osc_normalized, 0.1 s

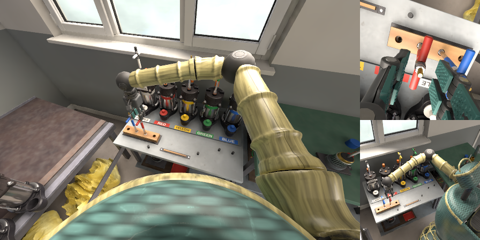R 642 268 243, -1 -1 -100, 26 97 -1, 40. Base. Camera 127 2 822, 64 2 -77, 3 -100 0

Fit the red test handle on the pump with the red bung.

[0.000, -0.002, -0.069, 0.000, 0.000, 0.000, 0.28, 0.000, 0.000, 0.000]
